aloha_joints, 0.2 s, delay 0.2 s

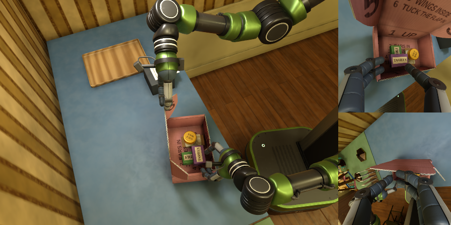R joints -8 50 63 63 -91 109, 733 27 328, 8 42 -90, 4 -91 -42, 6, tips 0 -12 146, 12 11 146, -12 11 147. L joints 9 12 87 67 -90 69, 615 140 117, 42 -41 -81, -18 -91 36, 44, tips 0 31 145, 12 -30 147, -12 -30 146. Torso joints 639. Base. Camera 749 418 921, -3 -52 -86, -99 11 -3
[0.162, 0.204, 1.518, 1.166, -1.573, 1.213, 0.35, 0.000, 0.031, 0.145, 0.012, -0.030, 0.147, -0.012, -0.030, 0.146, -0.139, 0.865, 1.097, 1.104, -1.581, 1.900, 0.05, 0.000, -0.012, 0.146, 0.012, 0.011, 0.146, -0.012, 0.011, 0.147, 0.639, 0.000, 0.000, 0.000]

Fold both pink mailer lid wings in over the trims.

[0.157, 0.211, 1.476, 1.166, -1.563, 1.181, 0.35, 0.000, 0.031, 0.146, 0.012, -0.031, 0.147, -0.012, -0.030, 0.146, -0.133, 0.868, 1.040, 1.106, -1.562, 1.848, 0.05, 0.000, -0.012, 0.146, 0.012, 0.011, 0.147, -0.012, 0.011, 0.147, 0.639, 0.000, 0.000, 0.000]
